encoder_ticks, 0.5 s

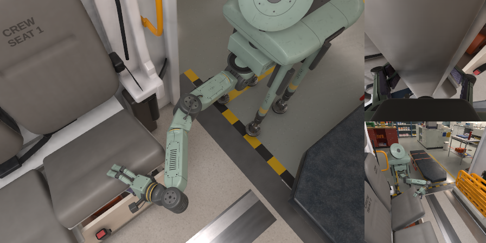R joints -2 109 -98 50 -137 113 16, 923 112 588, 45 -80 -40, 0 45 -89, 103. Torso joints 100. Camera 869 437 1524, -26 -36 -90, -80 60 -1
2023,3293,935,2614,487,3334,2226,103,100

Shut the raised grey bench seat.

1911,3218,699,2571,489,3327,2268,95,100
